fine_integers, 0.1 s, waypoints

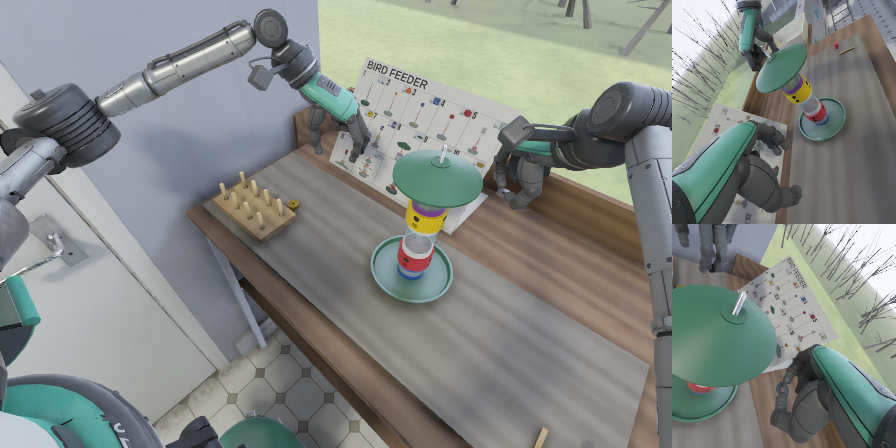R 653 -95 1188, 0 0 -100, 71 70 0, 7, tips 18 31 107, 18 62 108, 6 44 65, -10 42 57, -22 41 52. L 565 191 1183, 2 3 -100, -50 87 2, 52, tips 15 -15 124, 23 -81 126, 6 -81 125, -10 -40 66, -22 -39 60. Base. Camera 200 -159 1538, 48 47 -74, 69 -73 -1
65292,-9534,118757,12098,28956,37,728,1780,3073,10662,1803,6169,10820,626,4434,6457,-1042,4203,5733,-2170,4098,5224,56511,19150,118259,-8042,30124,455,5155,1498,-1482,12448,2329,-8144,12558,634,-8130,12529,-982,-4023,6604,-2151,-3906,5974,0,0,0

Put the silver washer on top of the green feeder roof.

64521,-8762,121581,12024,29046,-21,0,1740,3274,10512,1823,5782,10641,628,4442,6459,-1060,4225,5706,-2117,4056,5253,56157,21204,115778,-7533,30323,466,5145,1492,-1356,12444,2330,-7981,12556,628,-8146,12470,-1061,-4028,6614,-2067,-3859,5974,2,62,-4
